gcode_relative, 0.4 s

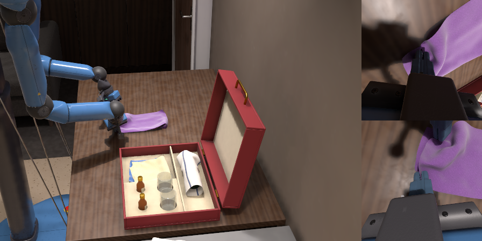R 361 45 26, -3 61 -79, 92 32 21, 2. L 381 148 25, 35 -20 -92, 79 -46 40, 1. Base. Camera 366 -1736 1172, 14 84 -53, 99 -16 1

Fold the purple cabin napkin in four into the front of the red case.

T1 G91 G1 X0.0 Y0.0 Z0.0 A0.0 B0.0 C0.0 S0.0
T2 G91 G1 X0.9 Y-0.8 Z-4.6 A6.7 B11.0 C0.7 S0.0
